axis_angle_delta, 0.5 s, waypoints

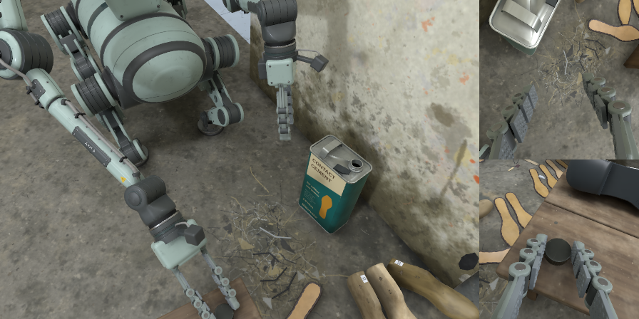R 799 -143 246, 82 14 -56, 17 -98 0, 34. L 548 165 333, 32 -3 -95, 72 -64 27, 62. Camera 992 -207 915, -55 31 -78, 50 87 -1

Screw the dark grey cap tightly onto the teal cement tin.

right position: -0.5 -0.1 3.8; rotation: -0.20 0.80 -0.56 0.1; gripper: 0.0
left position: 0.0 0.0 0.0
